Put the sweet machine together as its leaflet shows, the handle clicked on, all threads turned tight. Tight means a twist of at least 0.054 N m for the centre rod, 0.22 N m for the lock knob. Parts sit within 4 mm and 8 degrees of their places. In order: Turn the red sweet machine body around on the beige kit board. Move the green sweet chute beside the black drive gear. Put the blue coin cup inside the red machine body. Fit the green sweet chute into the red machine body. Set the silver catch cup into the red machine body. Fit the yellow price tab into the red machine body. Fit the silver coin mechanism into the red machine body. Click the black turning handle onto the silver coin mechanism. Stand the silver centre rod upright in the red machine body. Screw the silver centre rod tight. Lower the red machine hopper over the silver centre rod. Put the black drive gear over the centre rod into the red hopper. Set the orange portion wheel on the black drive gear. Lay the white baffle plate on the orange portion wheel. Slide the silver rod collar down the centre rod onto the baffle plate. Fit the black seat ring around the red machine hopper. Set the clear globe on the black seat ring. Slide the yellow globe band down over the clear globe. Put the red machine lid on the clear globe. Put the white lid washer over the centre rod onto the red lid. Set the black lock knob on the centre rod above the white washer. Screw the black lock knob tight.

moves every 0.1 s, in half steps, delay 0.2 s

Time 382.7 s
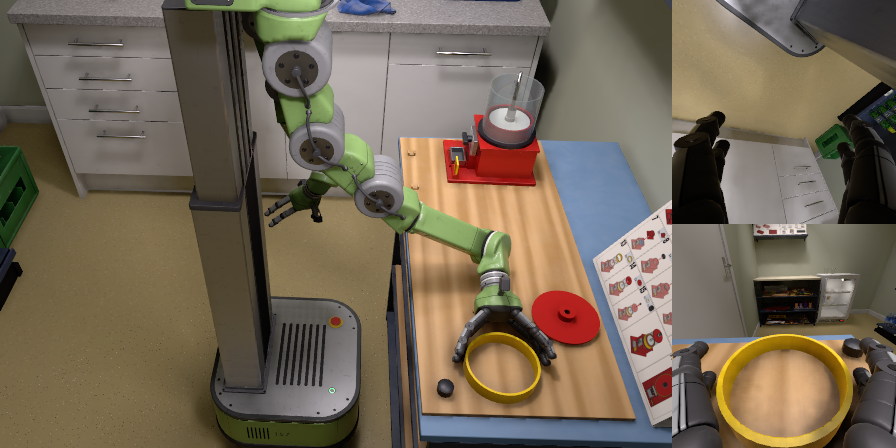C544 R585757426498520402400500502126t519412638i518588638m482588638r482412638e523701487 L468829601457587525419475447126t518574647i518426647m482426647r482574647e471702587

Rt500506503i500497502m500496502r500501501
Rt500512507i500491506m500491506r500507505
Rt500514508i500487508m500487508r500511507
Ri500488506m500489506r500511507
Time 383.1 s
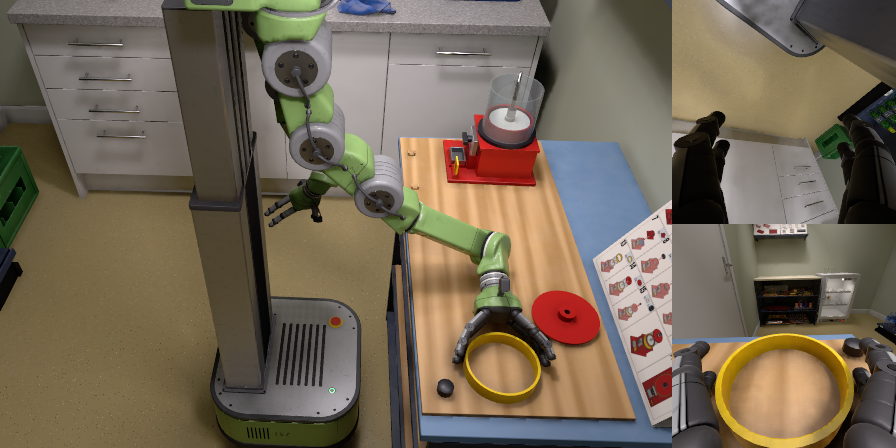C544 R585757426498520402400500502126t519420643i518583641m482583641r482415640e523701487 L468829601457587525419475447126t518574647i518426647m482426647r482574647e471702587

Rt500507502i500489504m500499500r500511505
Rt500505501i500495502r500498499
Ri500496501
Rt500501500i500484504m500483506r500514505
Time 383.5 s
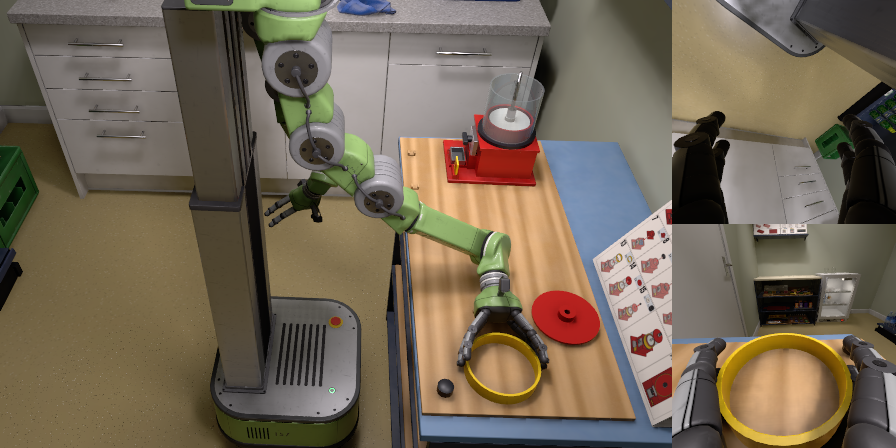C544 R585757426498520402400500502126t519429647i518572646m482581643r482421644e523701487 L468829601457587525419475447126t518574647i518426647m482426647r482574647e471702587

Rt500516503i500460505m500460509r500539509
Rt500533504i500438498m500437505r500563506
Rt500534503i500444493m500435503r500565503
Rt500482496i500532495m500493503r500507503
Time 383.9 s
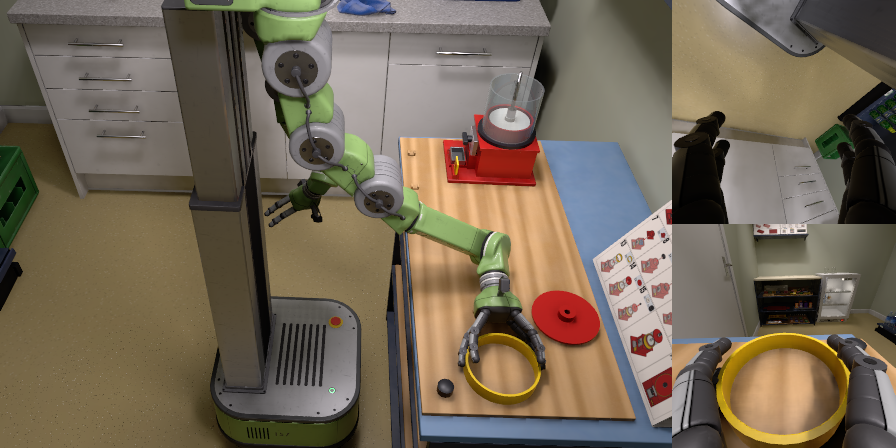C544 R585757426498520402400500502058t519452651i518527650m482576644r482424644e523701487 L468829601457587525419475447126t518574647i518426647m482426647r482574647e471702587

Rt500472496m500492503r500508503
Rm500491503r500510503
Rm500488504r500512504
Rm500487504r500514504
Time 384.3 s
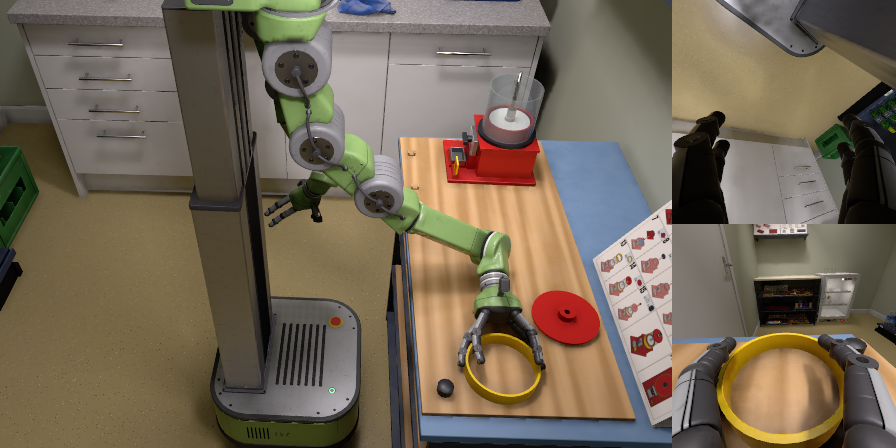C544 R585757426498520402400500502119t519431647i518566648m482577644r482423644e523701487 L468829601457587525419475447126t518574647i518426647m482426647r482574647e471702587

Rm500485504r500515504
Rm500484505r500517505
Rm500482506r500518506
Rm500481506r500519506
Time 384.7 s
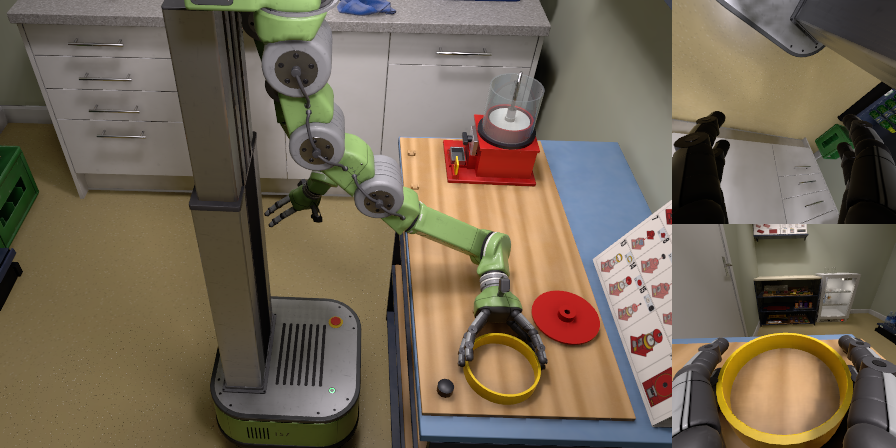C544 R585757426498520402400500502123t519430647i518569647m482577644r482423644e523701487 L468829601457587525419475447126t518574647i518426647m482426647r482574647e471702587

Rm500479506r500521506
Rm500478507r500522507
R498494500m500477507r500523507
R500488500m500475507r500525507
R500480500m500474507r500526507
R500472500m500473507r500528507
R496468500m500471507r500529507
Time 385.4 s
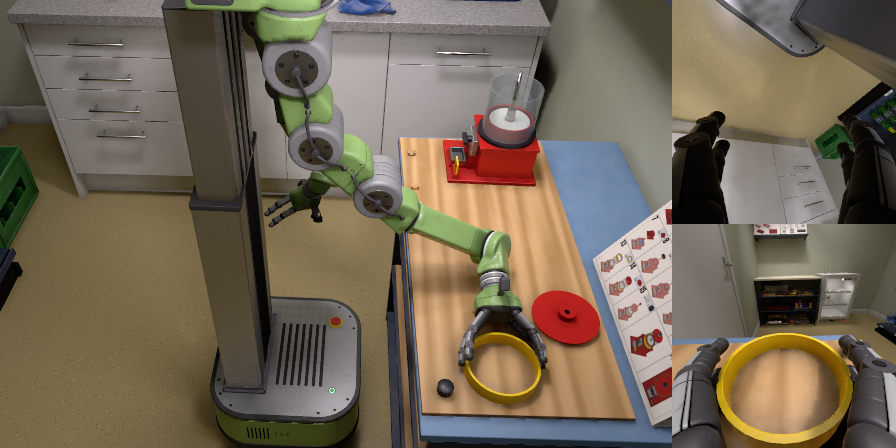C544 R585756426498520402400500502123t519430647i518569647m482576644r482423644e521701487 L468829601457587525419475447126t518574647i518426647m482426647r482574647e471702587

R498464500m500470507r500530507
R498464500m500468507r500532507
R498468500m500467507r500533507
R498482500m500466507r500535507
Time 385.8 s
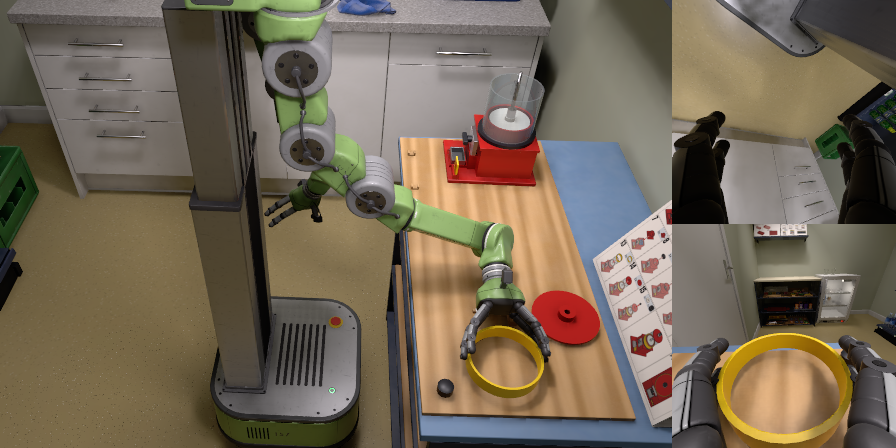C544 R585749426498521402400500502123t519430647i518569647m482576644r482424644e517701487 L468829601457587525419475447126t518574647i518426647m482426647r482574647e471702587

Rm500465507r500536507
Rm500463507r500537507
Rm500462507r500538507
Rm500461507r500540507
